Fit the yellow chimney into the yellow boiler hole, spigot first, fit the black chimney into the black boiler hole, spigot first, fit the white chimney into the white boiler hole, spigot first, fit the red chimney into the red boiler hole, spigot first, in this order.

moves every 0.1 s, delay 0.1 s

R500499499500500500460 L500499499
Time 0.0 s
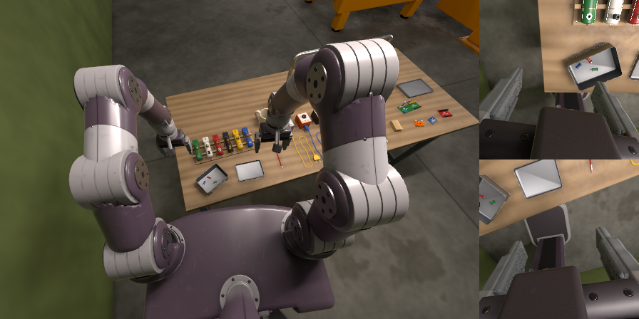C562 R527659346500600501599500512094e534547303 L433683355500600500599500511094e438567319

R498502501500500500460
R495507505501499500460
R489514511501497500478
R482522519502496501500
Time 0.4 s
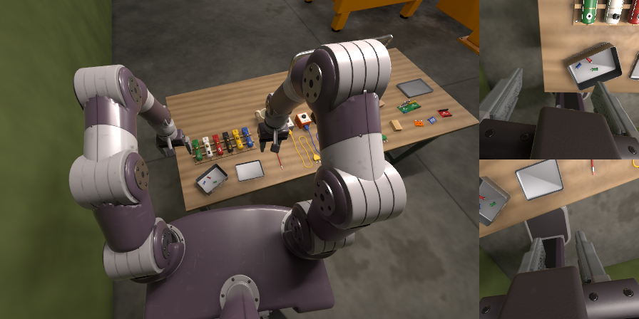C562 R525661348500600501599500513032e534548305 L432683356500600500599500511094e438567319

R476529525502495501500
R473533527502494501500
R472535528503494501500
R472535529504494501500
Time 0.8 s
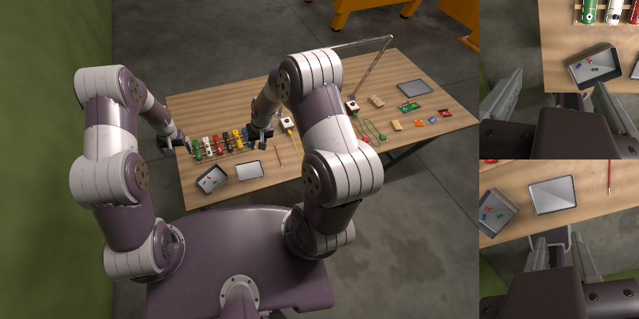C562 R515675359499600503598500521032e527559317 L432683355500600500599500511094e438567319

R472534528504494501500
R472534528503494502500
R473534528503494502500
R473535529504494502500
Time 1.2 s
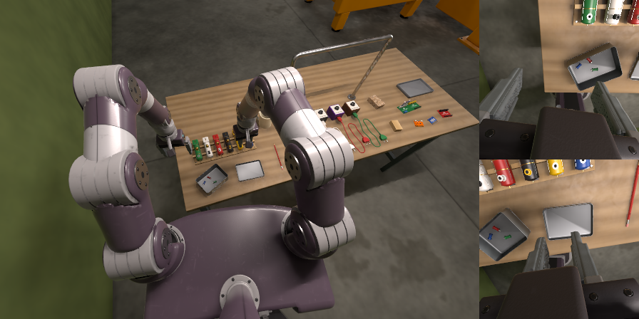C562 R502691372498600506595500530032e519576328 L432683355500600500599500511094e438567319

R472535529504494501500
R472534529504494501500 L501499499
R475535525503495502500
R481536520503496502500
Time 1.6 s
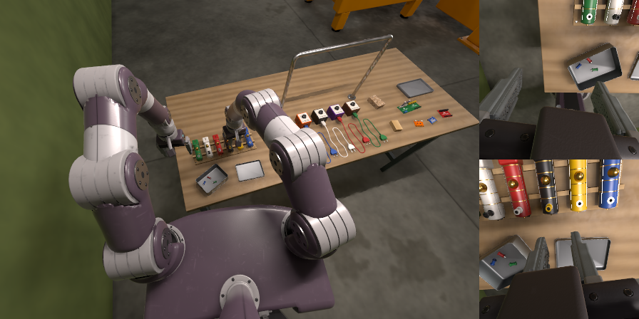C562 R490707385496600509592500538032e512596335 L433683355500600500599500511094e438567318

R489531512
R495521505502499501500
R499511500
R501504499
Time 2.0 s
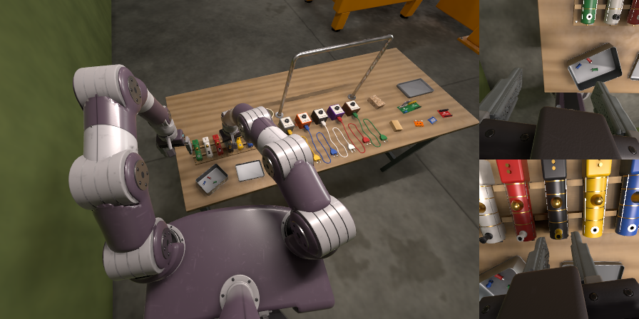C562 R486719390495599511591500541032e510614336 L433683355500600500599500511094e438567318

hold
hold
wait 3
R501498498
hold
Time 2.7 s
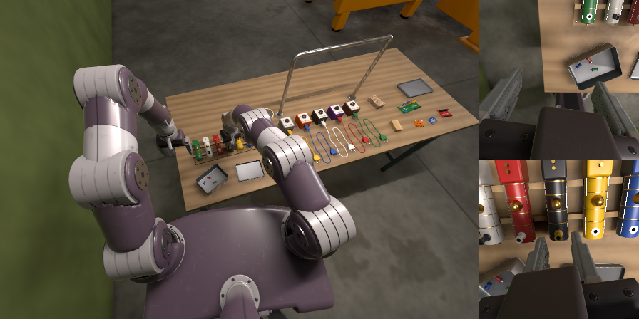C562 R486719390495599511591500541032e510615336 L433683355500600500599500511094e438567318

hold
hold
R500503499
R500508499
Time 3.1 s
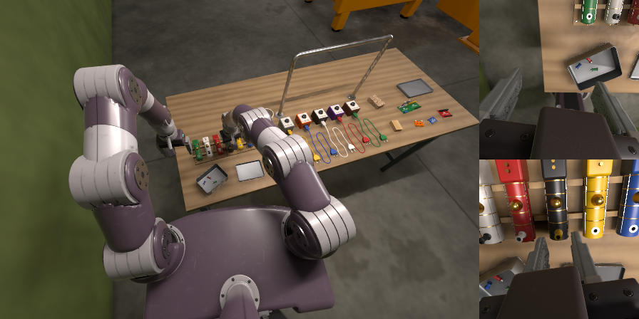C562 R486719390495599511591500541032e510614336 L433683355500600500599500511094e438567319

R500511499
R500512499
R499509499
R500505498
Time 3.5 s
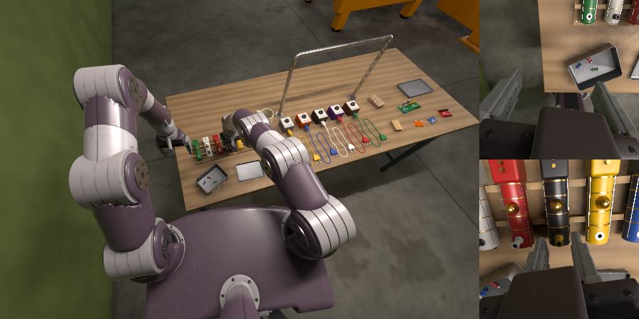C562 R486725390495599511591500541032e510620336 L433683355500600500599500511094e438567318

hold
hold
R501499499500500500468
hold
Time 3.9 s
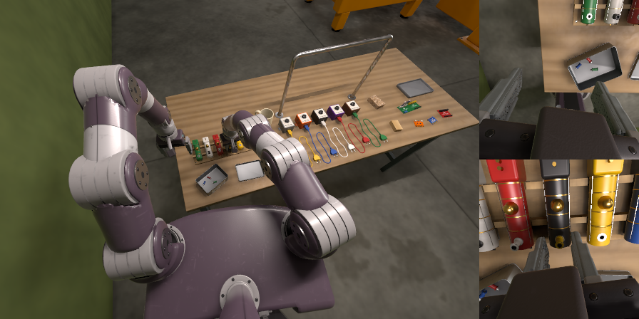C562 R486726389495599511591500541032e509621336 L433683355500600500599500511094e438567319

hold
hold
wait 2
R501495499
R501490499
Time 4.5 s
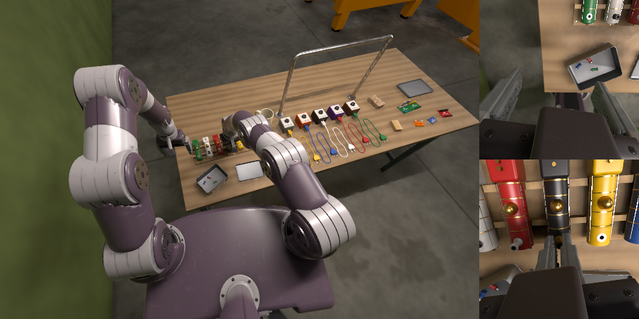C562 R486725389495599511591500541010e509621336 L433683355500600500599500511094e438567318

R506484501500501500500
R513482502500503500500
R526488507500506500500
R535497509499507500500
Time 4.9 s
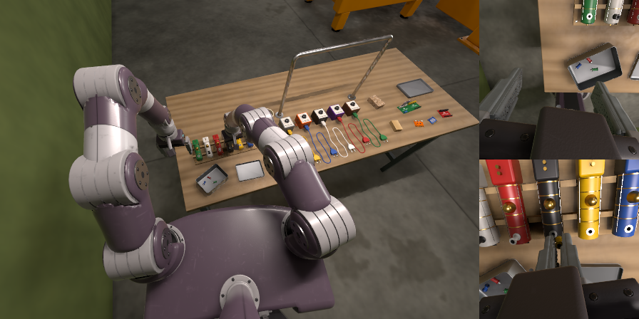C562 R490719391495599512593500538010e511615337 L433683355500600500599500511094e438567319

R527505507500505500500
R515509504500503499500
R505508500
R501505499
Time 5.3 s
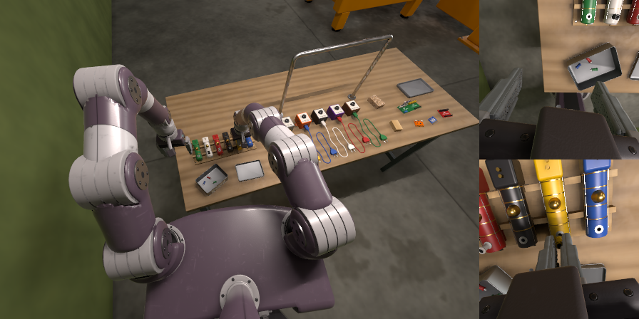C562 R499722394496599511595500531010e517616339 L432683355500600500599500511094e438567318

R500502499501500500500
hold
hold
R501500498
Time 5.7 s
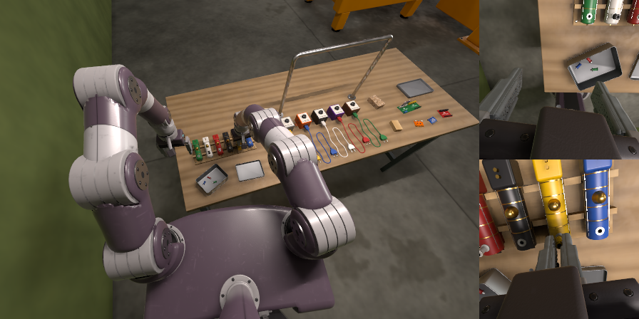C562 R499723394496599512595500531010e517618339 L433683355500600500599500511094e438567318

R501501498
R501501498
R501501499
R501502499
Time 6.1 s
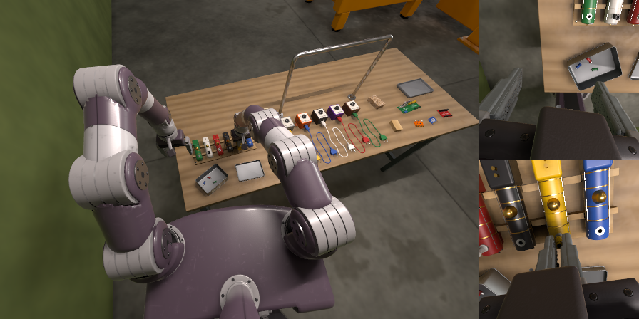C562 R500724394496599512595500531010e517618339 L433683355500600500599500511094e438567318

R500503499
R500503499
R501503499
hold
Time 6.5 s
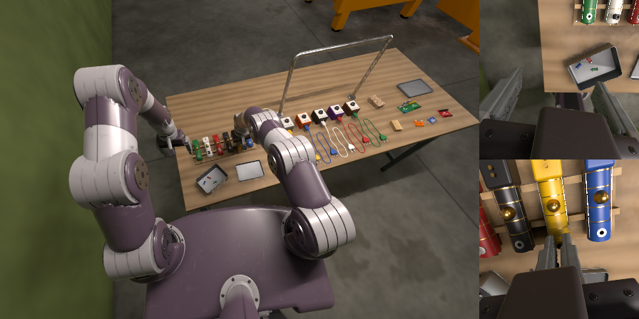C562 R500726394496599512595500531010e517620339 L433683355500600500599500511094e438567318

hold
R501500498500500500518
hold
hold
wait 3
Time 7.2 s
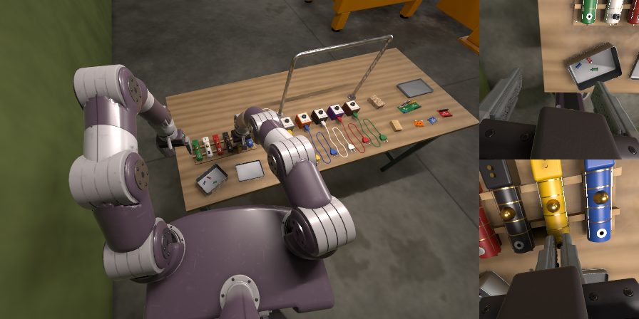C562 R500726394496599512595500531010e517620339 L433683355500600500599500511094e438567319

R500500499
hold
hold
hold
R501492499
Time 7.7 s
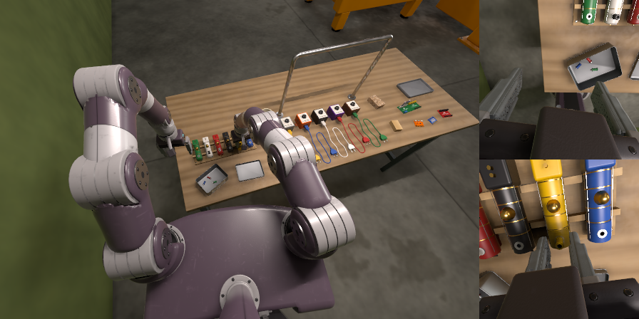C562 R500726394496599512595500531028e517620339 L433683355500600500599500511094e438567318

R499486498
R488484495501498501500
R475485490502494501500
R462491487503491501500
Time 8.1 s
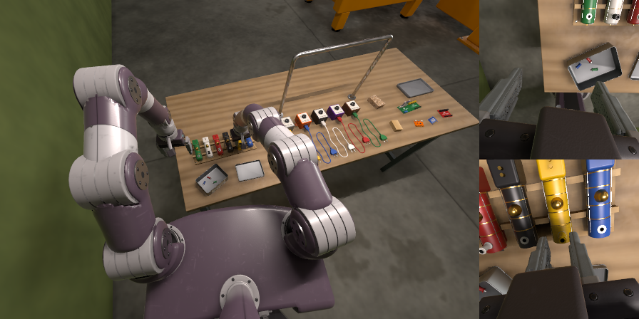C562 R497722393496599512595500532028e516615339 L433683355500600500599500511094e438567318

R454498485503490502500
R451502484503490502500
R452502484504490502500
R455502485504490503500
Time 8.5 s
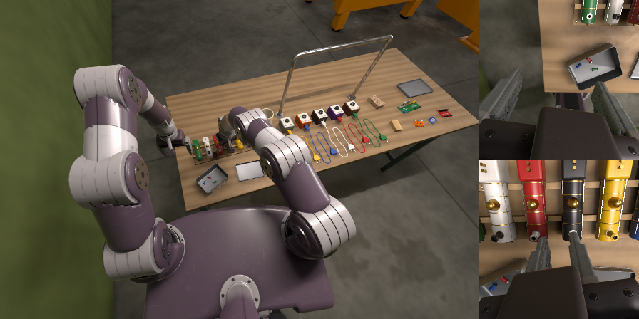C562 R478720387492598516589500546028e505614334 L433683355500600500599500511094e438567319

R460502486503491503500
R471501489502493502500
R482500494502496501500
R492500497501498501500
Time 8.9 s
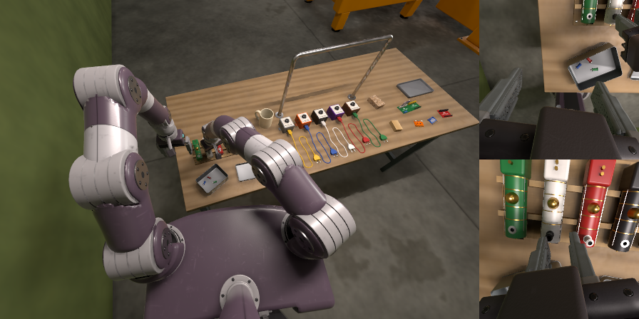C562 R461721382487597519582500557028e497617329 L433683355500600500599500511094e438567319

hold
hold
hold
R501502499
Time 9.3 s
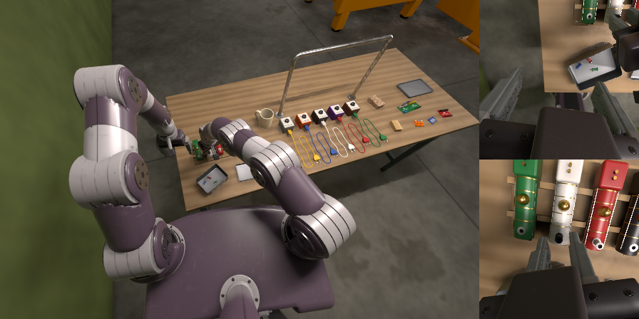C562 R458721381486597520581500559028e496618328 L433683355500600500599500511094e438567319

R501505499
R500507500
R500507500
R500505499
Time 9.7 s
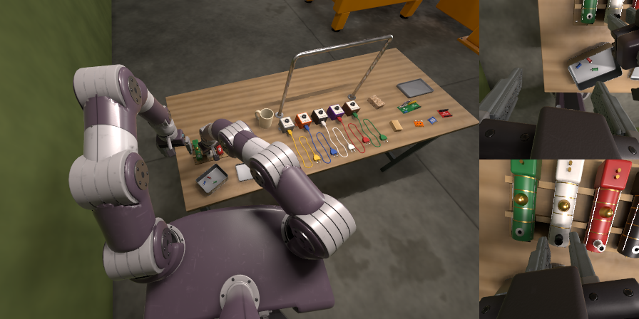C562 R458724381486597520581500559028e496620328 L433683355500600500599500511094e438567319

R501503499
hold
hold
R501499499500500500472
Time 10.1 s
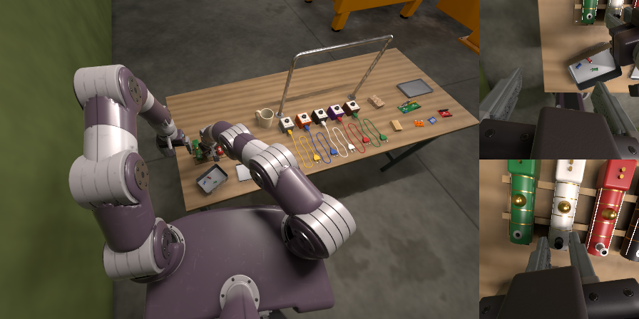C562 R458726381486597520581500559028e496623328 L433683355500600500599500511094e438567319

hold
hold
hold
hold
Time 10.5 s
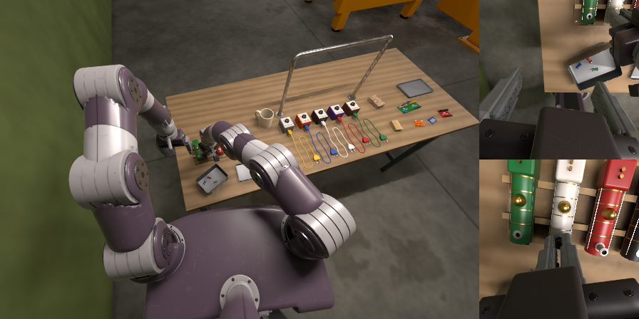C562 R458726381486597520581500559009e496623328 L433683355500600500599500511094e438567319

hold
R501495499
R501490499
R502483499
R506478500500501500500
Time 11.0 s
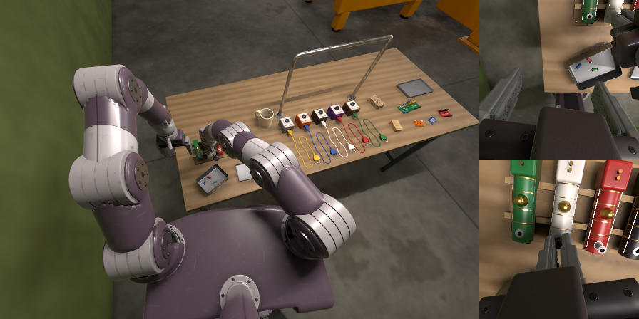C562 R458723381486597520581500559009e496621328 L433683355500600500599500511094e438567319

R521481505500504500500
R537489510500508500500
R546495513500510500500
R547499513499510500500
